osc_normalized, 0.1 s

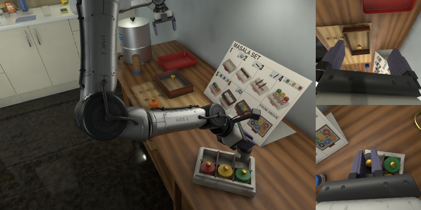R 397 -405 140, 75 -15 -65, -20 -98 0, 15. L 277 355 269, 12 -12 -99, 99 3 12, 94. Base. Camera 61 -848 689, 9 79 -61, 98 -16 -6

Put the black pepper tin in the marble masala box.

[0.002, -0.007, -0.027, -0.001, 0.001, -0.005, 1.00, 0.000, 0.000, 0.000, 0.000, 0.000, 0.000, -1.00, 0.000, 0.000, 0.000]
